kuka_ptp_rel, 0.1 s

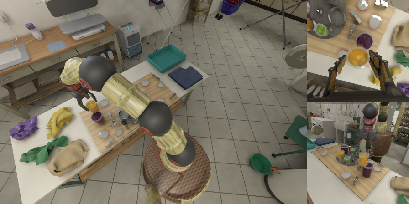R joints -22 36 20 72 0 51 -1, 680 261 224, 0 0 -100, -39 92 0, 76. Torso joints 327. Camera 38 156 1002, 41 -31 -85, -59 -80 1

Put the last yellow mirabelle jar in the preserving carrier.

PTP_REL {A1 0.96, A2 -2.93, A3 1.37, A4 3.47, A5 -0.01, A6 -1.89, A7 -0.95}
GRIP(66.1)
